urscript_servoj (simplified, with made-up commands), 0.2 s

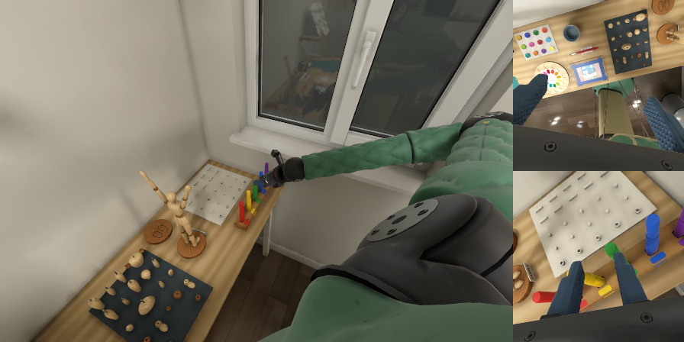R joints 23 82 -58 122 25 -28 67, 627 -444 984, 68 24 -70, 15 -97 -19, 34. L joints 144 61 -115 120 123 -99 56, 562 307 1552, 0 0 -100, 0 -100 0, 110. Torso joints 888. Base. Head -37 43. Camera 124 -52 1652, 58 -43 -69, -60 -80 0
right: servoj([0.4060, 1.4346, -1.0071, 2.1307, 0.4434, -0.4874, 1.1706])
right: rq_move(175)
left: servoj([2.5166, 1.0610, -1.9996, 2.0917, 2.1496, -1.7199, 0.9769])
left: rq_move(0)
set_torso([0.888])
set_base([0.000, 0.000, 0.0000])
set_head([-0.6397, 0.7592])

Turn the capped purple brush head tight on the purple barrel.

right: servoj([0.2866, 1.4536, -0.9457, 2.0897, 0.1507, -0.3370, 1.3660])
left: servoj([2.5181, 1.0626, -1.9993, 2.0938, 2.1498, -1.7209, 0.9779])
set_base([0.000, 0.000, -0.0012])
